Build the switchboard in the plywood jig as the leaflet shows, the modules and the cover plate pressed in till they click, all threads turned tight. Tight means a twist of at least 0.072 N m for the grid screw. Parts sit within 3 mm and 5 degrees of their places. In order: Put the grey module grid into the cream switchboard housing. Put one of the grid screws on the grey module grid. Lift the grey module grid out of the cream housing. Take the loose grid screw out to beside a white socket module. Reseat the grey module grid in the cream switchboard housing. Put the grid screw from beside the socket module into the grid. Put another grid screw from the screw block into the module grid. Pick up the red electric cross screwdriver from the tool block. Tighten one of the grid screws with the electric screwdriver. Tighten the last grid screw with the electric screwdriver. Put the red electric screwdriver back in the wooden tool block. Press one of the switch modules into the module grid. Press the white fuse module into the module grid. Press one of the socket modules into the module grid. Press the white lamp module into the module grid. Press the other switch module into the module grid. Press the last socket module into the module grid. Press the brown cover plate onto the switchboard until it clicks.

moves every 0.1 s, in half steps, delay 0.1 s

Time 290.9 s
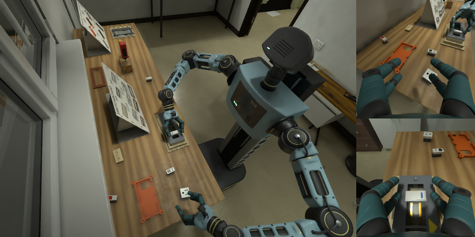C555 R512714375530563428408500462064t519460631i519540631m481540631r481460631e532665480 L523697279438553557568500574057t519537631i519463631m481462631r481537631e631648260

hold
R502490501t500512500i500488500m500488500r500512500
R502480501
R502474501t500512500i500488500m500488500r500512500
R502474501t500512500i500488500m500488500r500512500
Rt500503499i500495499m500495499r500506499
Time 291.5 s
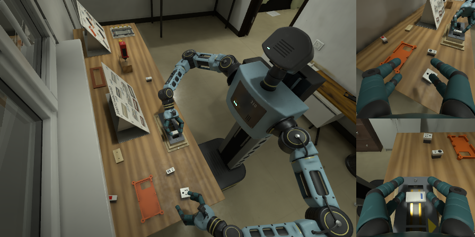C555 R512712375530563428408500462043t519471631i519530631m481530631r481470631e532664481 L523697279438553557568500574057t519537631i519463631m481462631r481537631e631648260

Rt500514496i500478493m500477493r500523493
Rt500504500i500495500m500494500r500505500
hold
R502498501t500503500i500494500m500494499r500506499
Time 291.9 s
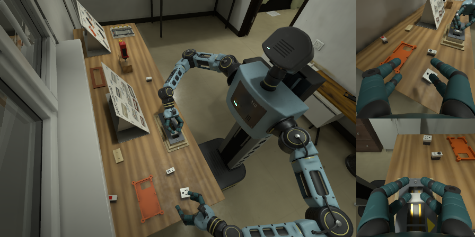C555 R512710375530563428408500462016t519482629i519515628m481515629r481486629e532663481 L523697279438553557568500574057t519537631i519463631m481462631r481537631e631648260

Rt500517493i500475488m500475488r500525488
Rt500499501i500502501m500503501r500498501
Rm500509503r500491503
R502504501
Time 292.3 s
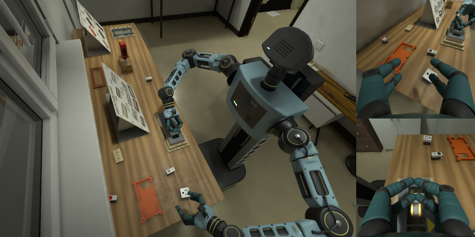C555 R512709375530563428408500462000t519491627i519504625m481506627r481494627e532663481 L523697279438553557568500574057t519537631i519463631m481462631r481537631e631648260

R502510501t500496501
R501516503
R499518502
R501518503
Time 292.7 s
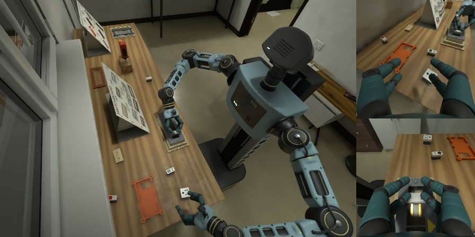C555 R512711375530563428408500462021t519481631i519518631m481518631r481482631e532664481 L523697279438553557568500574057t519537631i519463631m481462631r481537631e631648260

R501520503500500500500r500499500
R501520503
R499520502m500501500
Rm500502501
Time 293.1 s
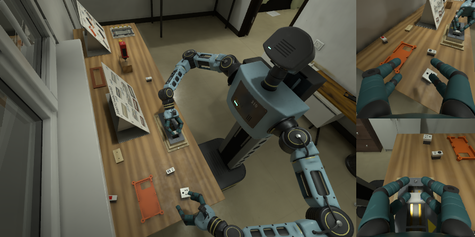C555 R512711374529562427408499462022t519481631i519519631m481518631r481482630e532664481 L524697279438553557568500574057t519537631i519463631m481462631r481537631e631648260

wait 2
Rr500499502
R501522503
Rm500503502r500498502
Rr500498502
hold
Rm500503502
hold
Rr500497502
R501510503t500488500i500513500m500517501r500483502 L492502514500502500500
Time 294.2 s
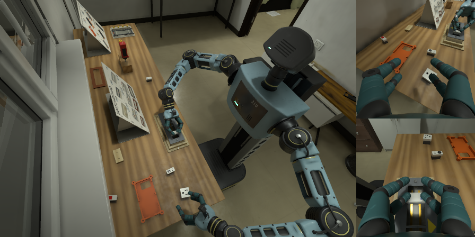C555 R512711375529562427407499462022t519481631i519519631m481518631r481482631e532665480 L524697279438553557568500574057t519537631i519463631m481462631r481537631e631649260

R501488503t500482500i500518500m500527500r500474501 L484508534498508499500
R490460509500502500500i500517500m500530500r500470500 L474516563499514497500
R475430518496508498500m500519499r500471499 L465520589499520497500
R452416536494516500500m500502500r500495499 L463524610498524499500
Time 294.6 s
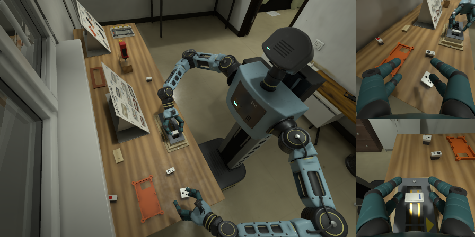C555 R511708375529562427407500463053t519465631i519534631m481541631r481460632e532664481 L520699285441554560571500570057t519537631i519463631m481462631r481537631e628650260

R427424556492526499500m500494500r500505500 L459526619496526498500
R404442570492532499500r500509500 L456528622496526498500e417526513
R389460579490536498500 L453530623496526498500e410524519
R384476582490538498500r500504500 L454532620496526498500e408524524
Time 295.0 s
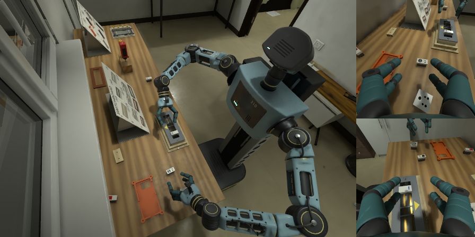C555 R498697384519559422403499476058t519463631i519537631m481539631r481460631e535657486 L514703304451555567581500559057t519537631i519463631m481462631r481537631e617654261

R384492582490540498500 L457536614496524498500e407524531
R396502574490536498500m500499500 L467540595498520499500e424528531
R414510562492532499500 L479548561498512499500
R441510543496522500500 L492546529
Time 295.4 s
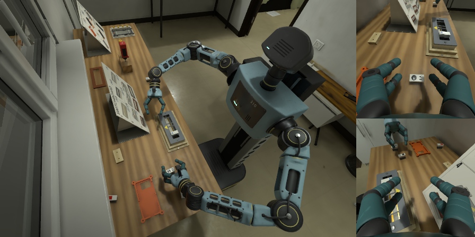C555 R479695397503554416400500497058t519463631i519537631m481538631r481463631e538654490 L507709322461557572588500548057t519537631i519463631m481462631r481537631e602658266

R468506524 L499530508
R490502509499506502500 L504514502
hold
R502500501
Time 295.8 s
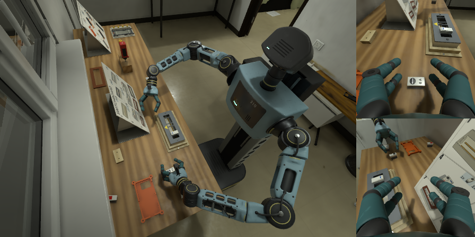C555 R473696401496553415400500505058t519463631i519537631m481537631r481463631e538654490 L506714324462557573589500546057t519537631i519463631m481462631r481537631e599662268

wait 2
R503500499
R503500497
R504500495 L501500498
hold
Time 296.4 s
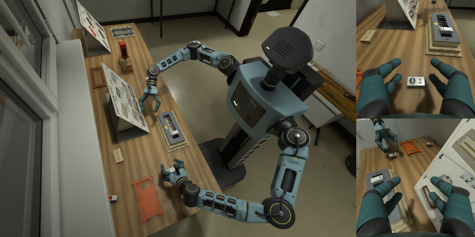C555 R473696401496553415400500505058t519463631i519537631m481537631r481463631e538654490 L506714324462557573589500547057t519537631i519463631m481462631r481537631e599662268

L503500499
L503498499
hold
hold
hold
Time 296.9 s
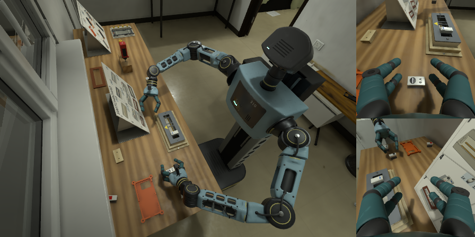C555 R473696400496553415400500505058t519463631i519537631m481537631r481463631e538655490 L506714324462557573589500547057t519537631i519463631m481462631r481537631e599662268

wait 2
L504518500
L506534500
L506544500
L506542500
L504528500
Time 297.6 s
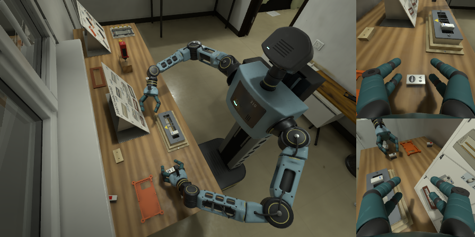C555 R473696400496553415400500505058t519463631i519537631m481537631r481463631e538655490 L507719324462557573589500546057t519537631i519463631m481462631r481537631e599664269

hold
hold
hold
hold
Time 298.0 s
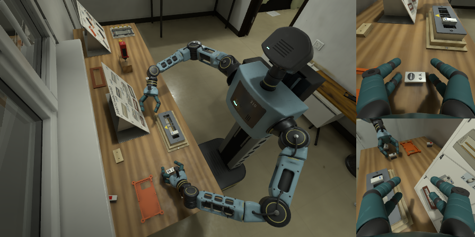C555 R473696400496553415400500505058t519463631i519537631m481537631r481463631e538655490 L507722324462557573589500547057t519537631i519463631m481462631r481537631e599666269

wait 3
Lt500489500i500511500m500511500r500489500
Lt500491498i500513498m500513498r500486498
Lt500496500i500504500m500504500r500496500
Lt500496500i500504500m500505500r500496500
Lt500487497i500519495m500521495r500480495
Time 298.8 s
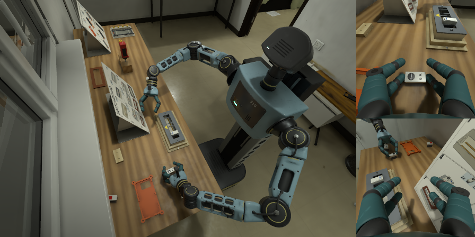C555 R473696400496553415400500505058t519463631i519537631m481537631r481463631e538655490 L507722324462557573589500547040t519529630i519473631m481470631r481529630e599665269

Lt500473490i500538483m500540483r500461483
Lt500469485i500545473m500548472r500452473
Lt500509503i500487504m500502500r500498500
L502490501
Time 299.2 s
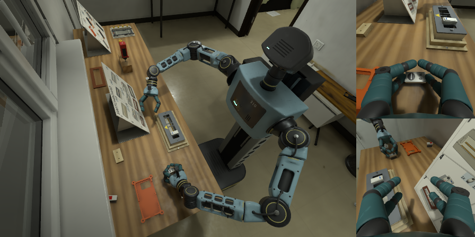C555 R473696400496553415400500505058t519463631i519537631m481537631r481463631e538655490 L507722324462557573589500547000t519509624i519499622m481473631r481527631e599665269

L502474501t500517506i500475509m500502500
L503448508r500496500
L503422523t500502501i500495501m500505500
L508408549m500505499r500495500e497454486
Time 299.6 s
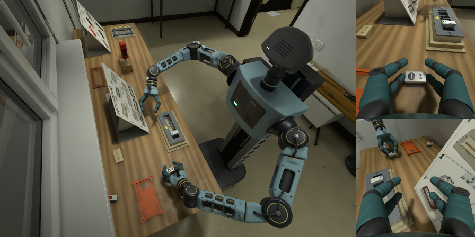C555 R473697400496553415400500505058t519463631i519537631m481537631r481463631e538655490 L507719324462557573588500547034t519526631i519476631m481471631r481529631e600664268

L513406579m500506499r500494499
L520414604502500501500
L529422618504502502500m500507499r500493499
L532438626506506502500
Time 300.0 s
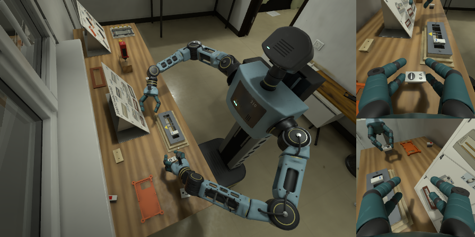C555 R473696400496553415400500505058t519463631i519537631m481537631r481463631e538654490 L508704335462558572588500547036t519526631i519474631m481471632r481529632e599656266

L533458633504512502500m500508499r500492499e451478519
L525484638502514501500e432484532
L512506637500514500500m500509498r500491498e417492548
L504528616498512499500e422502552
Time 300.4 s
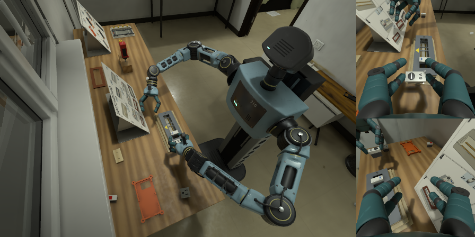C555 R473696400496553415400500505058t519463631i519537631m481537631r481463631e538654490 L513697357464556575590500543035t519526631i519474631m481472632r481529632e592652269

L500546578r500490498
L501546539m500510498
L503532514r500489498
Lm500511497
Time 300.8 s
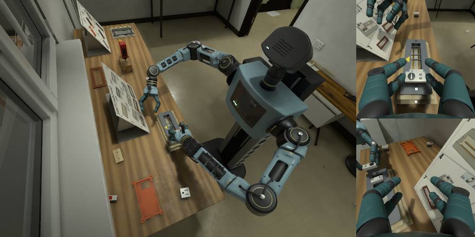C555 R473697401496553415400500505058t519463631i519537631m481537631r481463631e538655490 L513703372469557576592500538035t519526631i519474631m481472632r481528632e582654276

Lr500489497
Lr500488497
Lm500512497
Lr500487497
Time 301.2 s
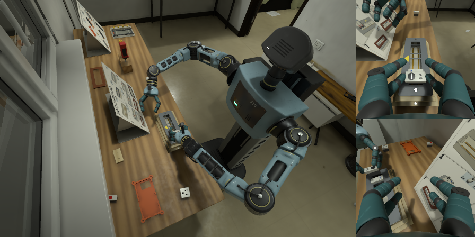C555 R473697400496553415400500505058t519463631i519537631m481537631r481463631e538655490 L513705373469557576592500538035t519526631i519474631m481472631r481528631e581655276

hold
Lm500513497
Lr500486497
Lm500514497r500486496
hold
Lm500515496r500485496
hold
Lr500485496
L503506499m500516496
L504520500r500484496
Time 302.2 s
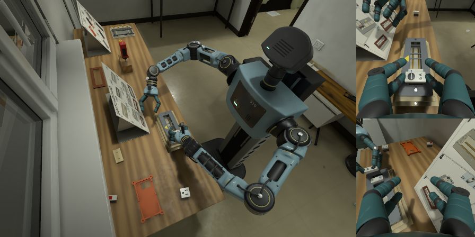C555 R473697400496553415400500505058t519463631i519537631m481537631r481463631e538655490 L513705373469557576592500538035t519526631i519474631m481472631r481528631e581655276

L504530502m500517496
L504534502
L503534499
L503532499m500518495r500483495
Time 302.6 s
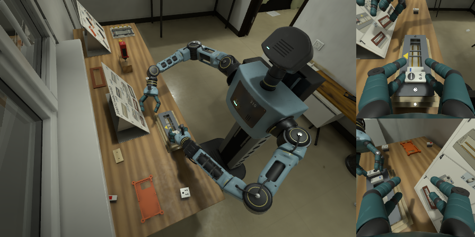C555 R473697400496553415400500505058t519463631i519537631m481537631r481463631e538655490 L513709373469557576592500538035t519526631i519474631m481472631r481528631e581657277

L503526499
L503516499r500482495
Lm500519495
hold
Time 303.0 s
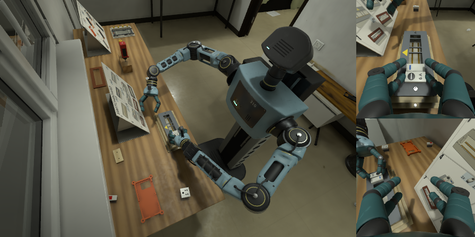C555 R473697400496553415400500505058t519463631i519537631m481537631r481463631e538655490 L513713373469557576592500538035t519526631i519474631m481472631r481528631e582660278

Lm500520495
Lr500481495
Lt500506500i500494500m500514496r500487496
Lt500515500i500485500m500504498r500497498
Lm500502498r500499498
Lm500500499r500501499
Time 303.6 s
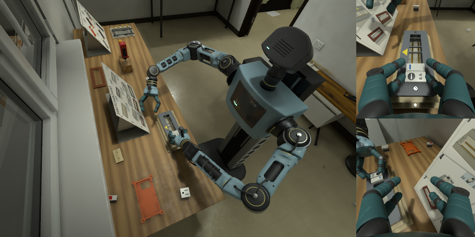C555 R473697400496553415400500505058t519463631i519537631m481537631r481463631e538655490 L513714373469557576592500538045t519531631i519470631m481472631r481528631e582660278

Lm500498500r500503500
Lm500496500r500504500
Lm500494500r500506500
Lm500491501r500508501
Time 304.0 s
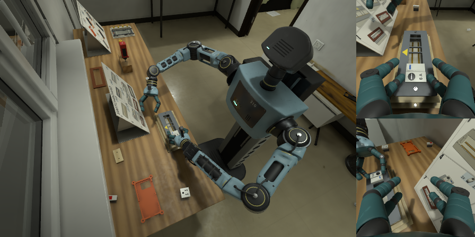C555 R473697400496553415400500505058t519463631i519537631m481537631r481463631e538655490 L513714373469557576592500538065t519541631i519460631m481470630r481531630e582660278

Lm500492501r500507501
Lr500505501
Lr500503500
Lm500498500
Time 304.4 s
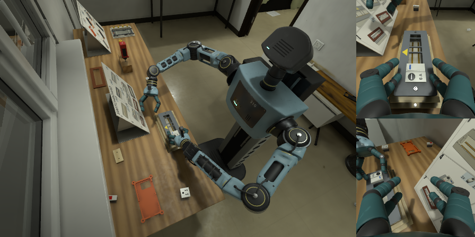C555 R473697400496553415400500505058t519463631i519537631m481537631r481463631e538655490 L513714373469557576592500538065t519541631i519460631m481461631r481539631e582660278

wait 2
L502482501t500488500i500512500m500512500r500488500
L502468501m500512500
L502470501t500488500i500512500m500512500r500488500
Lt500487500i500512500m500512500r500488500
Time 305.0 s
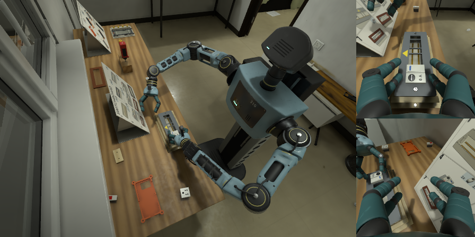C555 R473697400496553415400500505058t519463631i519537631m481537631r481463631e538655490 L513712373469557576592500538050t519533631i519466631m481467632r481533631e582659278

Lt500497500i500503500m500503500r500497500
Lt500489497i500516496m500516496r500484496
Lt500496500i500505500m500505500r500495500
Lt500496500i500505500m500505500r500496500
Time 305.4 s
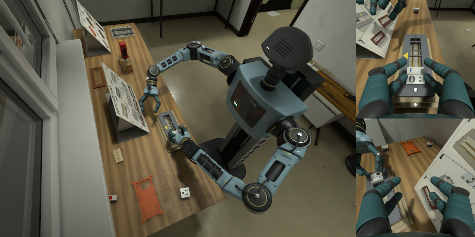C555 R473697400496553415400500505058t519463631i519537631m481537631r481463631e538655490 L513710373469557576592500538031t519523631i519476631m481476631r481524631e581658277

Lt500492498i500513496m500513496r500488496
Lt500479491i500531485m500531484r500469485
Lt500501501i500498501m500498501r500501501
Lt500508503m500489504
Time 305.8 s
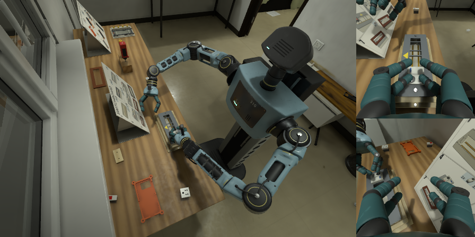C555 R473697400496553415400500505058t519463631i519537631m481537631r481463631e538655490 L513710373469557576592500538004t519511628i519491627m481492627r481509627e581658277

L503504499
L503510499
L503514499
L503516499
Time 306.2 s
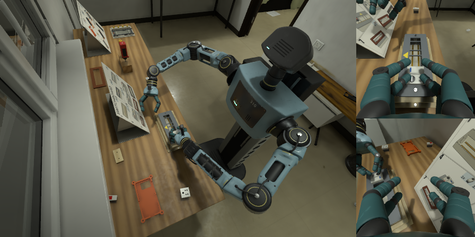C555 R473697400496553415400500505058t519463631i519537631m481537631r481463631e538655490 L513710373469557576592500538021t519519631i519482631m481482631r481517631e582658278

L503518499
L503522499498500499500r500501500
hold
hold
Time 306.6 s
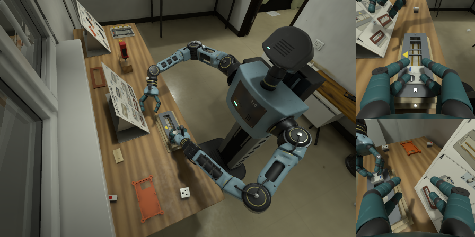C555 R474696401496553415400500505058t519463631i519537631m481537631r481463631e538655490 L513711373468556576592500538022t519519631i519481631m481481631r481518631e582660278

Lr500502501
Lm500499501
hold
Lm500498501
L503508499t500512500i500488500m500485501r500516501
L504488500t500518500i500482500m500475500r500525501e497484497
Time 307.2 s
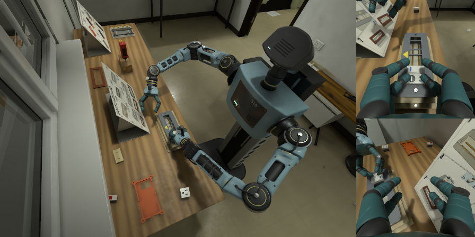C555 R474696401496553415400500505058t519463631i519537631m481537631r481463631e538655490 L513711373468557576592500538022t519519631i519481631m481482631r481518630e581660278

R508498486 L505460489m500472500r500529500e504468486
R522496464500498500500 L506430470500496500500r500521500e515454474
R538494436500496500500 L511416442502492501500m500496500r500503500e539454458
R553492409500494500500e479510478 L515420411502488501500m500504500r500495500e564462446
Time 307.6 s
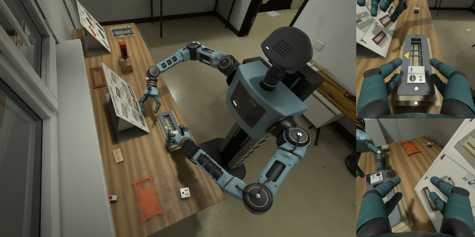C555 R474697398496553415400500505058t519463631i519537631m481537631r481463631e538655490 L513707371468557576592500539055t519536631i519465631m481458631r481543631e582656276

R559492390500492500500 L517430388502486501500m500506500e582468443
R563496381500492500500 L515434376502484501500
R566498378500492500500 L516438374502484501500m500503500r500498500
R566498378499492502500 L516436374502484501500
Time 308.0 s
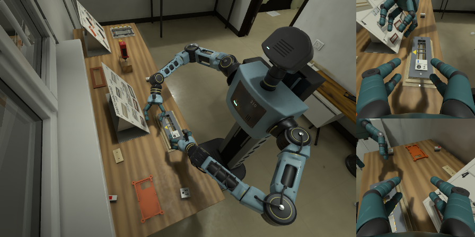C555 R483696382500553415400501501058t519463631i519537631m481537631r481463631e534657485 L515695355462557573589500546058t519537631i519463631m481461631r481538631e594649267

R566500378499492502500 L518438373502484501500m500501500r500499500
R568504379500492500500 L516438372501484503500
R567506376500492500500 L516438372501484503500
R566508378502492501500e458524413 L516438372502484501500
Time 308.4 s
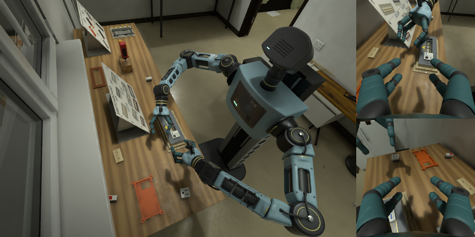C555 R493696362503553415400500496058t519463631i519537631m481537631r481463631e527662476 L517684334455556570584500554058t519537631i519463631m481463631r481538631e610646261

R566510378502492501500e460520408 L516438372502484501500
R565512380500492500500 L516438372502484501500
R567516381500492500500 L516436372502484501500
R565518380499492502500 L516436372502484501500
